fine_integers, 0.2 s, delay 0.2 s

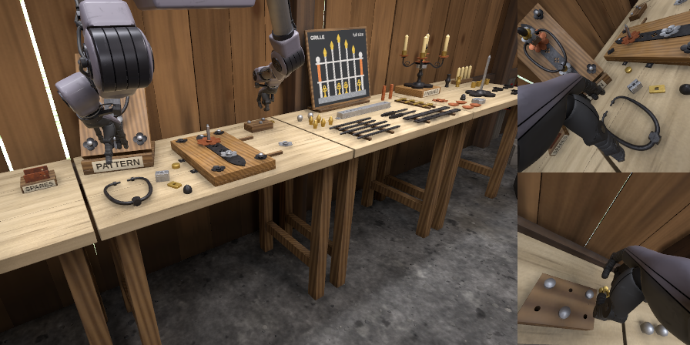R 521 -518 902, 6 0 -100, 97 -25 6, 15, tips 16 25 108, 23 68 109, 5 43 74, -11 40 66, -27 38 59. L 160 219 974, 0 0 -100, -88 48 0, 96, tips 15 12 123, 26 -105 124, 5 -106 125, -16 -106 122, -40 -102 103. Base. Camera -821 331 1323, 77 -47 -43, -53 -85 -3
52140,-51819,90211,24543,18977,789,1535,1571,2531,10850,2281,6794,10944,500,4339,7433,-1129,3997,6617,-2706,3769,5937,15981,21937,97350,-16021,27012,-10,9600,1502,1198,12309,2592,-10543,12444,500,-10619,12530,-1612,-10633,12169,-3972,-10202,10319,0,0,0

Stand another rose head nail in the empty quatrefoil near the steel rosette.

52388,-51619,85532,24532,18974,616,1504,1541,2591,10855,2324,6795,10942,500,4340,7415,-1142,4018,6595,-2714,3769,5923,16005,21993,97357,-16019,27009,-6,9600,1500,1194,12310,2592,-10540,12445,500,-10616,12531,-1612,-10632,12169,-3972,-10200,10319,-4,13,0
